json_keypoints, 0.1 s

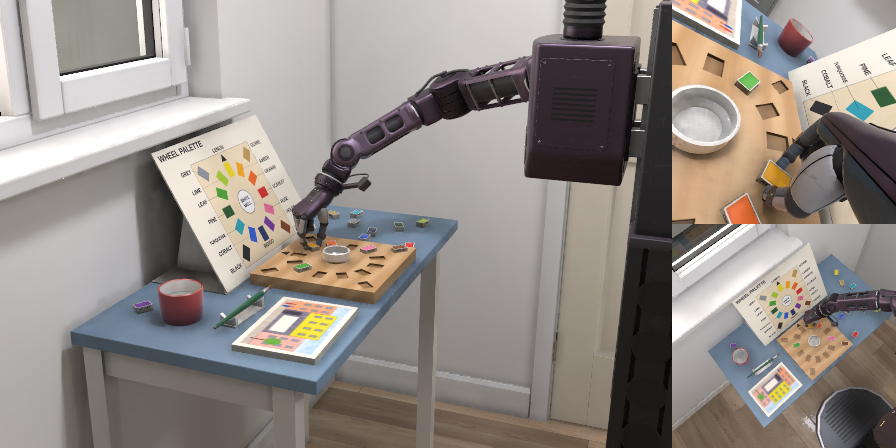R 577 -98 38, 0 0 -100, 53 85 0, 10, tips 13 24 104, 13 54 105, 6 38 53, -8 36 47, -18 35 43. Base. Camera -98 1393 623, 36 -88 -31, -92 -38 -1
{"arm": {"points": [577.1, -98.2, 158.3, 568.7, -110.6, 38.2, 584.6, -85.2, 38.3], "thumb": [12.6, 23.6, 104.4], "index": [13.1, 54.4, 105.1], "middle": [5.8, 37.8, 52.8], "ring": [-8.4, 36.0, 47.3], "little": [-18.0, 35.1, 42.9]}, "base": [0.0, 0.0, 0.000]}

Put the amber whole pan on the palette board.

{"arm": {"points": [577.3, -98.2, 157.7, 566.5, -114.3, 37.7, 587.1, -81.5, 37.7], "thumb": [12.6, 16.6, 104.4], "index": [13.1, 61.4, 105.1], "middle": [5.8, 36.8, 56.8], "ring": [-8.4, 35.0, 51.3], "little": [-18.0, 35.1, 44.9]}, "base": [0.0, 0.1, 0.000]}
